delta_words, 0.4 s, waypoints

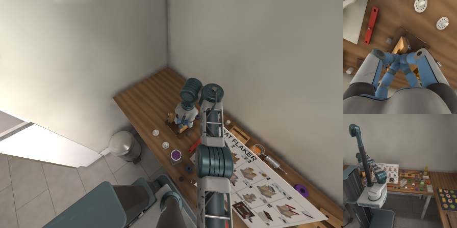R 74 614 312, 0 100 2, -43 -2 90, 0, tips 0 -9 152, 9 0 152, 0 9 152, -8 0 151. Base. Head 141 60. Camera 762, 0 86 50, 100 0 0

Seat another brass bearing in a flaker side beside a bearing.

R right 1 down 22 tipnear 1t500525482i463500467m500462467r537500468 B500500500 E500500
